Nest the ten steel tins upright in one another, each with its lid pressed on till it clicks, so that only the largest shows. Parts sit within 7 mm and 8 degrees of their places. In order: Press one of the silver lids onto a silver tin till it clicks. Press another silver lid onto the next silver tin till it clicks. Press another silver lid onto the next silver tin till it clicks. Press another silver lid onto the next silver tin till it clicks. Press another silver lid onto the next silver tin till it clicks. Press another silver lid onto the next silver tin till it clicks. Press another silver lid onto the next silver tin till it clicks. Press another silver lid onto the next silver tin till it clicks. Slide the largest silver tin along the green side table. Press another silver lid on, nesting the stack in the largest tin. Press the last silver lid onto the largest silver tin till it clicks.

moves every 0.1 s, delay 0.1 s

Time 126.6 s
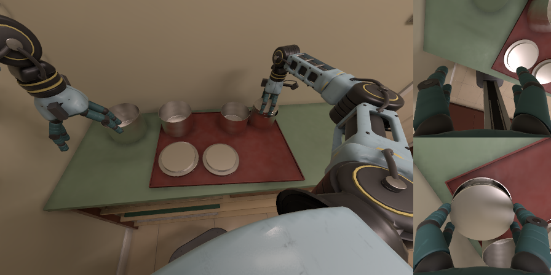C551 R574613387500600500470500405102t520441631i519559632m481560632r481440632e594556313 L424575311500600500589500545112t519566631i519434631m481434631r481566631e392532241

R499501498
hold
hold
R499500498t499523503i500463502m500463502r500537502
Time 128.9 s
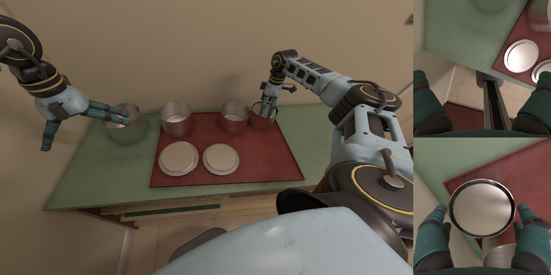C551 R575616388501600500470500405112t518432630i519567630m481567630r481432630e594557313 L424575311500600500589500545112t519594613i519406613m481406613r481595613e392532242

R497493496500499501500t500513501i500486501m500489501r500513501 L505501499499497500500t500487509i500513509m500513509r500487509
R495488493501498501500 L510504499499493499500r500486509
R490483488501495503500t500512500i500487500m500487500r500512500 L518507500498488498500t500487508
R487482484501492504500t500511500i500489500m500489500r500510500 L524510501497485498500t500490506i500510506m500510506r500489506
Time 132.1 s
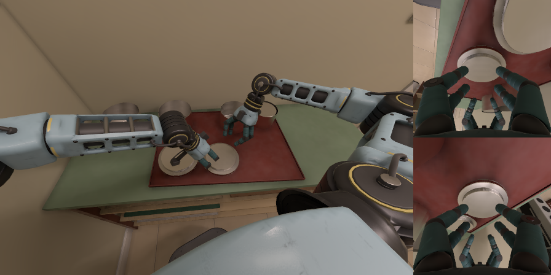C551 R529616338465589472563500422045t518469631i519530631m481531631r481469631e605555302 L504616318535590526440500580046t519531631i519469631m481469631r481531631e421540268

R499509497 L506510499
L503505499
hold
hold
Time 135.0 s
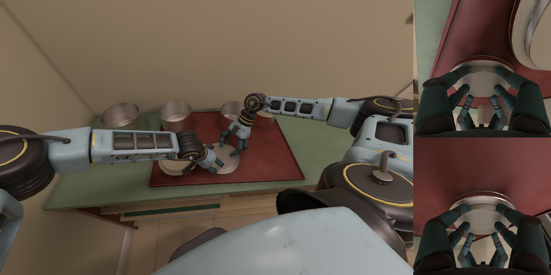C551 R527631336466590472563500423046t519469631i519531631m481531631r481469631e602559305 L508631320534590528437500577046t519531631i519469631m481469631r481531631e428548272

R494483497 L501483502
R492472497 L498472502
R484460499500501501500 L490461505501501499500
R476453502500502500500 L482453509502502498500i500501500e479479490
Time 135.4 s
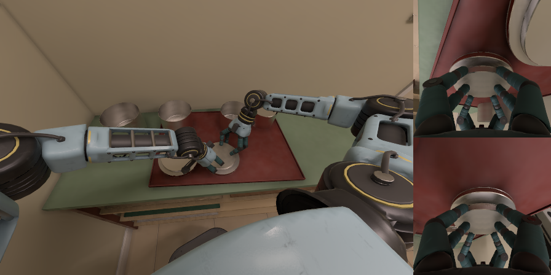C551 R526625336466590472563500423046t519469631i519531631m481531631r481469631e603558304 L507625320534590528437500577046t519531631i519469631m481469631r481531631e425545271

R465451507500503500500i500499501 L470451514502503498500t499499501
R455453511500503500500 L460454518502504497500
R447460513500504500500 L452461521502504497500
R442466515501505499500 L446468523502505497500
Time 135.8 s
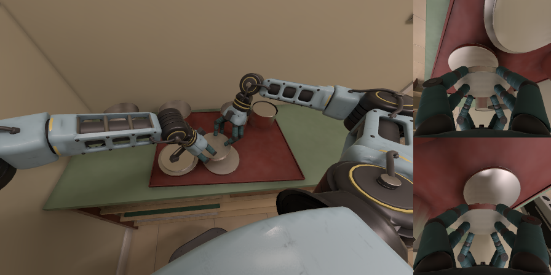C551 R516611340466590474561500421046t519469631i519532631m481531631r481469631e596557311 L497611325536589528439500579046t519531632i519469631m481469631r481531631e415540266

R438473516501505499500t499500500 L443475525502505497500t498499500i500502501
R436479517501506500500 L440480526502505497500
R434484517501506500500 L439485526502505497500t498499499
R434488518501506500500i500498500e439496524 L439489526502505497500
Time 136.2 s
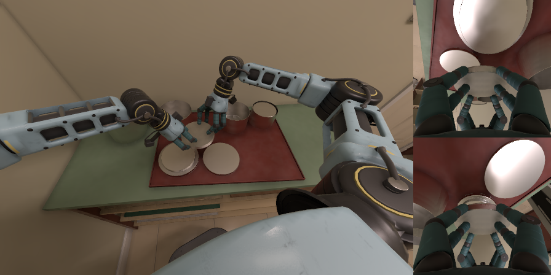C551 R498603346467591477556499417047t519469631i519532632m481531631r481469631e580556321 L478604332539588527444500583046t518532632i519469631m481469631r481531631e406543260

R433491518501505499500e437494519 L438493526503506497500t499498499
R433494518501506499500 L438496527503506497500
R432497518502506499500 L438499526503506497500
R434498517502506500500 L440501526502505497500i500502500
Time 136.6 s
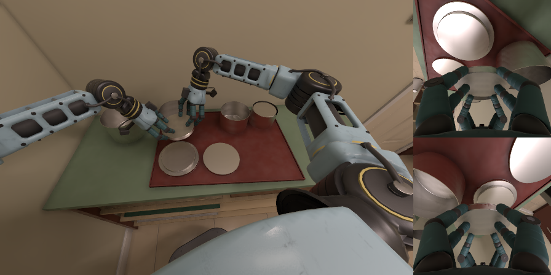C551 R479601353468592480551499414047t519469631i519532632m481531631r481469631e560555326 L458602341543587525449500586047t518532631i519469632m481469631r481531631e402548257

R440500515502505500500t499501501 L446502523502505497500t499497500i500502499
R448501512501504500500i500497500 L455503519502504497500
R460501508501503500500i500497499 L468503514502503498500
R471501504t498501500 L479502510
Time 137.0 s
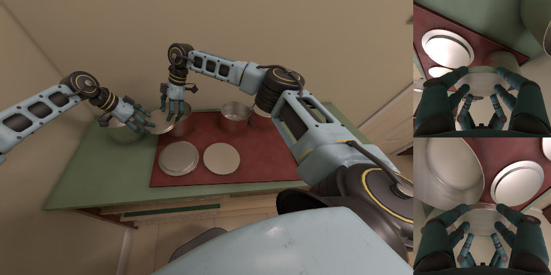C551 R462601359468593483547499412047t519469632i519532632m481531631r481469631e542553326 L440603348547585523453501588047t518532631i519469631m481469631r481531631e404552259

R482501501 L490501506
hold
Lt499497500
R496499496i500496500
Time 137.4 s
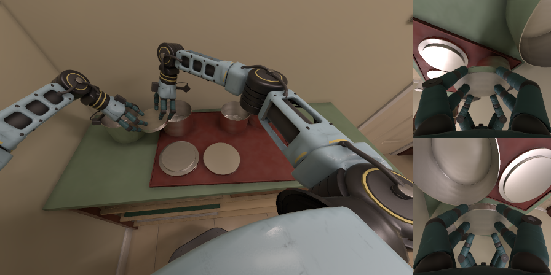C551 R457601361469594484545500411047t518469632i519531631m481531631r481469631e536553325 L435603350547585524454501589047t518531631i519468631m481469631r481531631e405552260

Rt499501499 L505498500501501499500i500503500
hold
Rt499502499
L505499499501501499500i500504500
Lt500497501 B500499499
B500497498
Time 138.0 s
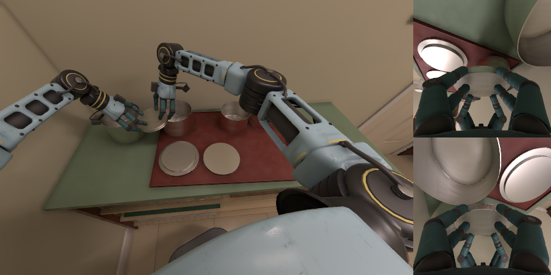C551 R457601361469594484545500411047t518469631i519532631m481531631r481469631e536553325 L435603350547585524454500589047t518531631i519468631m481469631r481531631e405553260

L506498500 B500495496
Lt499497500i500504500 B500493495
Li500505500 B500492495
Rt500503501i500495500 Lt499498499 B500491494
